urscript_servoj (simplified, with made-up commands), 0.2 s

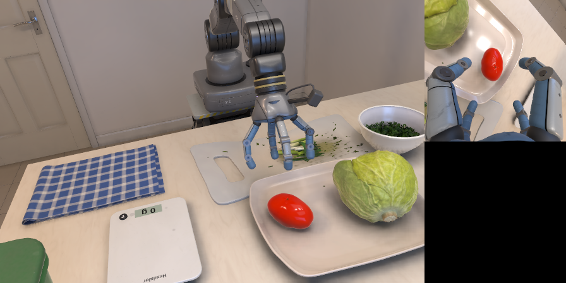R joints 4 51 52 0 50 94, 627 -47 138, 44 -4 -90, -14 -99 -3, 99, tips 0 -56 123, 56 0 123, 0 56 123, -56 0 123. Torso joints 220. Camera 1113 -252 521, -83 13 -53, 23 97 -11
servoj([0.0765, 0.8981, 0.9094, -0.0041, 0.8777, 1.6455])
rq_move(55)
set_thumb([0.000, -0.056, 0.123])
set_index([0.056, 0.000, 0.123])
set_middle([0.000, 0.056, 0.123])
set_ring([-0.056, 0.000, 0.123])
set_torso([0.220])

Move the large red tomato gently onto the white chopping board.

servoj([0.0740, 0.9441, 0.8944, -0.0058, 0.8472, 1.6488])
rq_move(62)
set_thumb([0.000, -0.054, 0.123])
set_index([0.055, 0.000, 0.123])
set_middle([0.000, 0.055, 0.123])
set_ring([-0.054, 0.000, 0.123])
